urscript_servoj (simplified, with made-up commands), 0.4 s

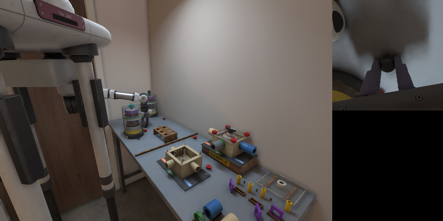R joints -32 88 101 103 95 79 67, 706 -167 19, 0 -1 -100, 65 -76 0, 25. Torso joints 672. Base. Camera -359 -486 491, 94 13 -31, 13 -99 -2
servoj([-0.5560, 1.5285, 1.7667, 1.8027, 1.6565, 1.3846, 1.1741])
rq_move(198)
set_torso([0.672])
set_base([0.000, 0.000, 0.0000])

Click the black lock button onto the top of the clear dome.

servoj([-0.5619, 1.5618, 1.7305, 1.8177, 1.6174, 1.4127, 1.1727])
rq_move(255)
